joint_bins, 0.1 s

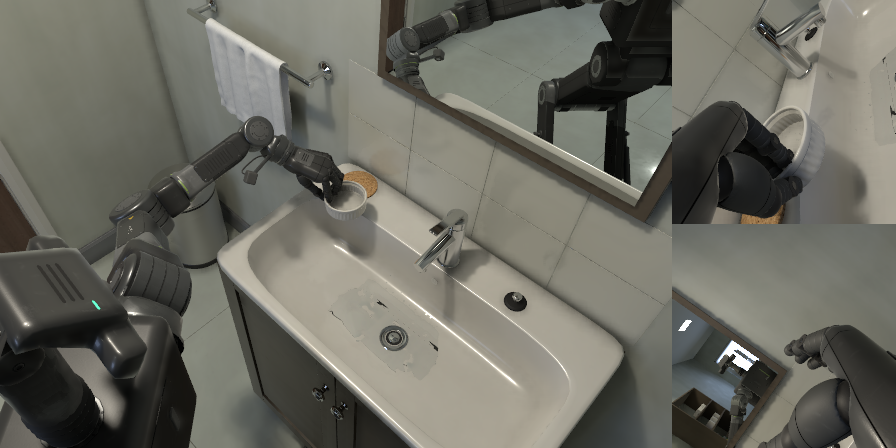R joints 35 32 -17 133 -130 40 -79, 420 -52 1248, 8 98 16, 99 -10 13, 96, tips 15 -12 123, 21 106 124, 4 106 125, -13 107 122, -28 104 102. L joints -38 52 61 78 107 -67 -73, 266 675 908, 34 4 -94, -89 34 -31, 0, tips 16 -36 124, 22 -51 126, 3 -50 126, -12 -58 120, -27 -49 109. Torso joints 304. Camera 299 -242 1876, -1 65 -76, 100 0 -1

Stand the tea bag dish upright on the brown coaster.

128 128 128 128 128 128 128 255 128 128 128 128 128 128 128 128 128 128 128 128 128 128 128 138 139 118 107 132 130 123 0 128 128 128 128 128 128 128 128 128 128 128 128 128 128 128 128
